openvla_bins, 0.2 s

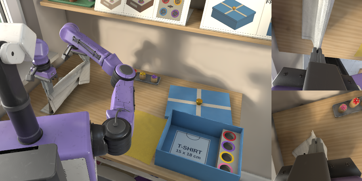R -263 -169 1282, 17 44 88, 91 27 -31, 4. L -384 0 1077, -1 77 64, 91 28 -32, 3. Base. Camera 841, 1 -77 -64

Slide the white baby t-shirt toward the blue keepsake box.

128 128 128 128 128 128 8 128 128 128 128 128 128 9 128 128 128
